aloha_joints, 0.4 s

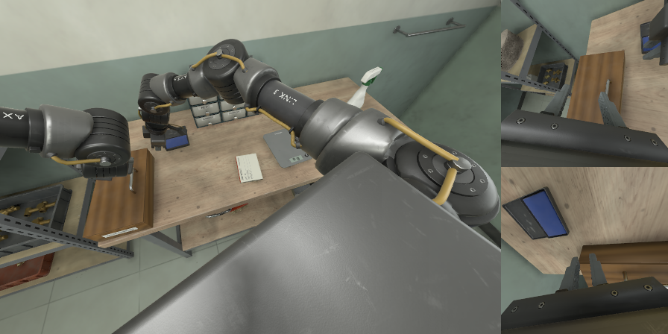R joints 91 1 -117 56 -44 5 80, 714 -14 1018, 35 26 -90, -91 34 -26, 20. L joints 113 -4 -132 107 -73 -28 -10, 610 131 1122, 70 26 -66, -27 -76 -59, 55. Torso joints 874. Base. Camera 108 -42 1558, 46 -33 -83, -59 -81 0
[1.972, -0.068, -2.302, 1.863, -1.280, -0.482, -0.173, 0.50, 1.585, 0.014, -2.042, 0.975, -0.762, 0.086, 1.394, 0.18, 0.874, 0.000, 0.000, 0.000]

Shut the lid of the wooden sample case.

done
